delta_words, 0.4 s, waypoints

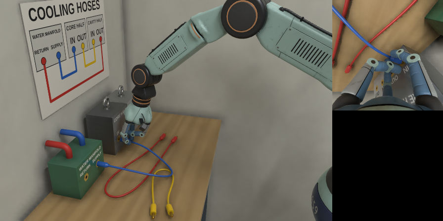R -115 510 866, -23 97 7, -94 -24 25, 20, tips 0 24 116, 13 8 147, -14 8 147. Base. Camera 565, 0 41 91, 100 0 0

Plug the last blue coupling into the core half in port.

R right 0 close 20t500500500i486492495m520490490 B501499500
